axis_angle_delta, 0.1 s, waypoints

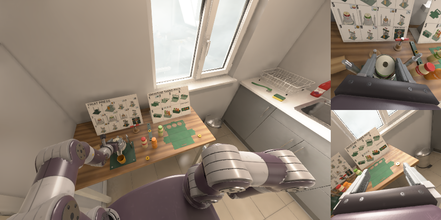R 210 -405 216, 92 -25 -29, -33 -90 -29, 94. L 514 165 166, 78 -23 -58, -29 -96 0, 53. Base. Camera 17 -28 874, 67 -24 -71, -34 -94 0

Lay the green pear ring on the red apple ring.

right position: 0.0 0.0 0.0
left position: 0.0 0.1 -0.1; rotation: 0.37 0.84 0.41 0.3; gripper: 5.0
base: 0.0 0.0 0.0
